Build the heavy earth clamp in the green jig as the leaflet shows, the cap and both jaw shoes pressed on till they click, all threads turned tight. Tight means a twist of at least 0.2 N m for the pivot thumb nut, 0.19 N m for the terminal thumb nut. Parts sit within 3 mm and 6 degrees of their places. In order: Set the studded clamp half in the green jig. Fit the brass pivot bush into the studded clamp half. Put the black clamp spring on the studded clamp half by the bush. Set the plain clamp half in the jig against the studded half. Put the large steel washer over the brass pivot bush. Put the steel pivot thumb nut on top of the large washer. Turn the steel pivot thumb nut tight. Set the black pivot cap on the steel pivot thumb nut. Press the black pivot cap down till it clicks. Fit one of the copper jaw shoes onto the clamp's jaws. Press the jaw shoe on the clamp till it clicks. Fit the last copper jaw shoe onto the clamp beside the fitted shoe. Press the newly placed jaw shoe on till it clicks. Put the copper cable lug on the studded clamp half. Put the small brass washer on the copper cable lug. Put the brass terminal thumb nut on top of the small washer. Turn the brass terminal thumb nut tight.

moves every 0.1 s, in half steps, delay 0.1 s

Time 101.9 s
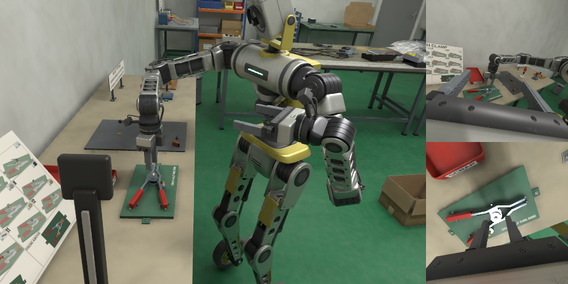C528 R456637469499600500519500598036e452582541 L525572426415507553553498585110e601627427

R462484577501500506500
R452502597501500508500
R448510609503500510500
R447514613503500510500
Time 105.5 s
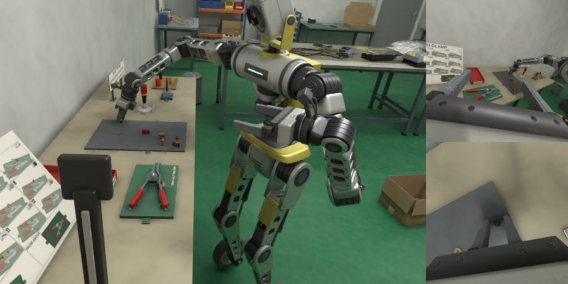C528 R397657583463593507519500598030e472573614 L525572426415507553553498585110e602627427

hold
R500502500
hold
hold
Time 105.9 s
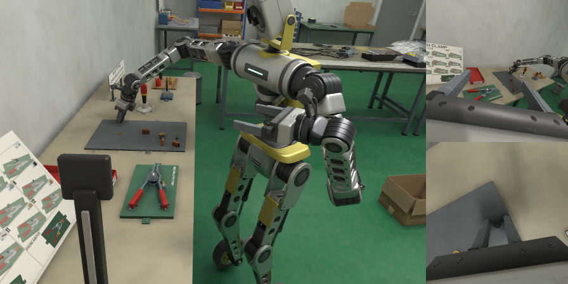C528 R397657583463593507519500598030e472573614 L525572426415507553553498585110e602627427

R500500500500500500470
hold
hold
hold
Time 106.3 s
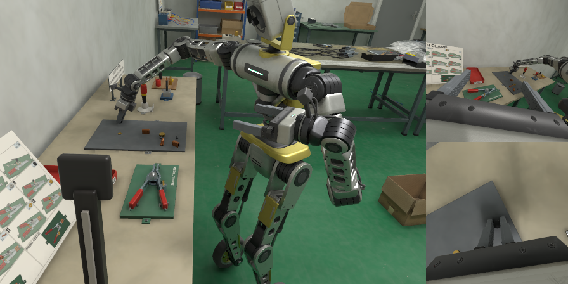C528 R397657583463593507519500598015e472573614 L525572426415507553553498585110e602627427

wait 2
R500476500
R501452498
R504434491500498500500
R511430478501496498500
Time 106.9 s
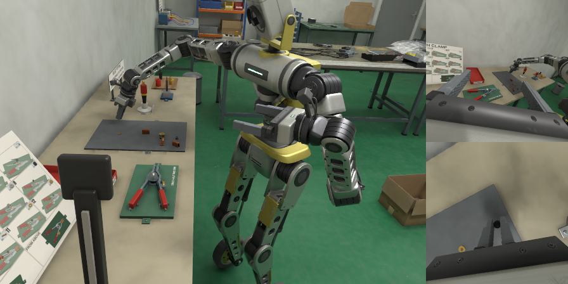C528 R397651583463593507519500598015e473572615 L525572426415507553553498585110e601627427

R522446454500490497500
R534470428500482497500
R547488408501476496500
R554498393501472496500
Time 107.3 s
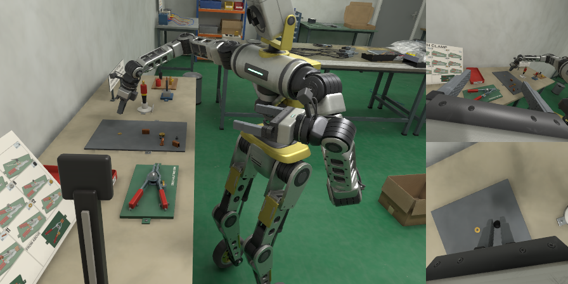C528 R403640571463593503509500600015e474570617 L525572426415507553553498585110e601627427

R557502385501470496500
R557502385501472496500
R557502385500472497500
R557502385498470499500e462520454
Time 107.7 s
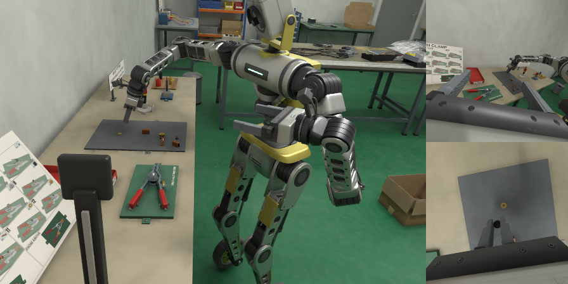C528 R417640543466594495484499599015e467575609 L525572426415507553553498585110e601627427

R557502385498470499500e458516443
R557500385498470499500e458522436
R558500386498470499500e462528431
R558500386498472499500e463528422
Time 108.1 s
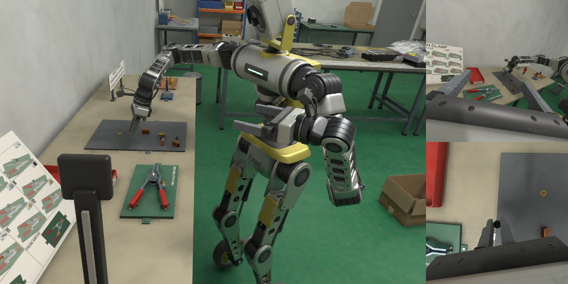C528 R429641521469594488465500594015e460578600 L525572426415507553553498585110e601627427

R557500385499472502500e465524413
R555502384499470502500e470522407
R557502385499470502500
R557500388496472502500
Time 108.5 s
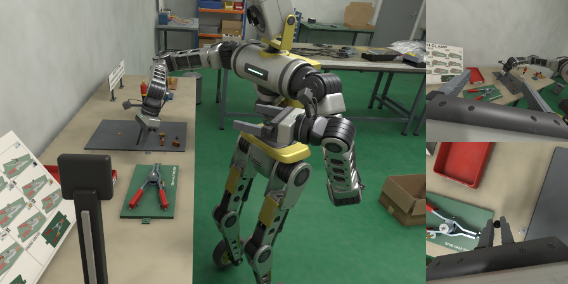C528 R441641495471594481445500584015e453584581 L525572426415507553553498585110e602627427

R552500394498474503500
R548500403498476503500
R541502419498478503500
R530504437499484502500
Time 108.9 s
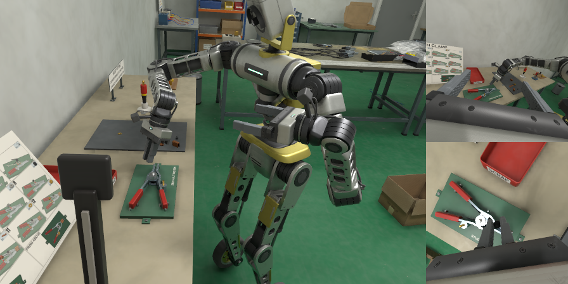C528 R454641471474593474429500570015e451588556 L525572426415507553553498585110e602627427

R519508459499490502500
R512510477497494500500e502500481
R506508492
R501502498
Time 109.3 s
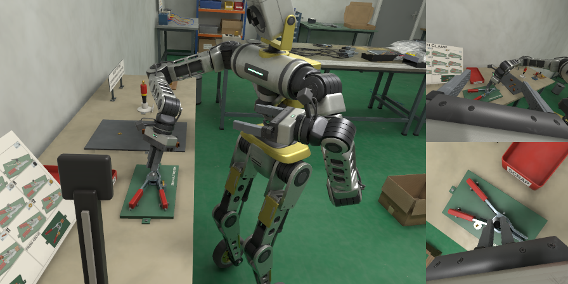C528 R457643465475592472425500566015e452589550 L525572426415507553553498585110e602627427

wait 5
R500502500
R503506500502498501500
R503510500
R501512498
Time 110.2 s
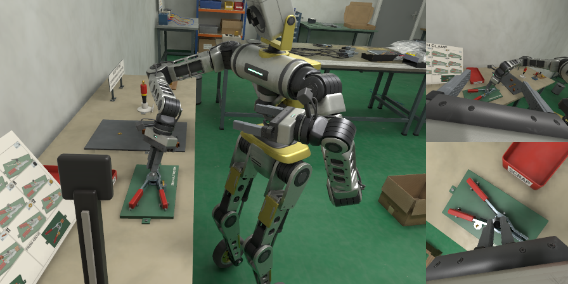C528 R457644465475593472425499566015e452589550 L525572426415507553553498585110e601627427

R500512500
R500512500
R500510500
R500506500
